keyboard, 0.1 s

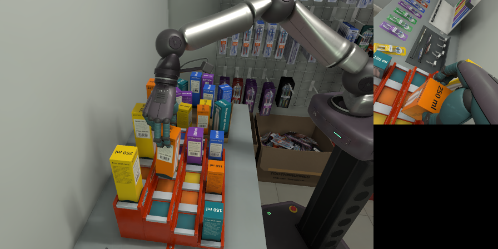R -45 425 536, 5 99 9, -28 10 -96, 47, tips 15 15 124, 23 77 125, 6 77 125, -10 42 56, -22 42 51. Base. Camera 721, 1 59 81, 100 -1 0

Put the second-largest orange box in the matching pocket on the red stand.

> a1 f5 s3 q2 x15
